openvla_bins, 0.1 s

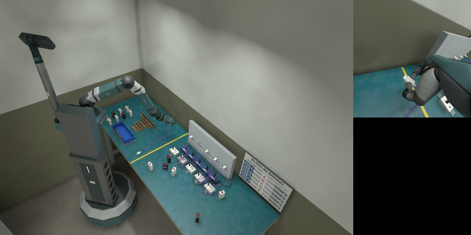R -56 59 2216, 10 48 87, 98 13 -18, 5, tips 20 31 108, 18 56 110, 6 46 62. Base. Camera 1617, 1 -76 -65

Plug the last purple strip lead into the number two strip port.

132 134 139 128 127 127 0 128 128 128 128 128 128 128 128 128 128 128 128
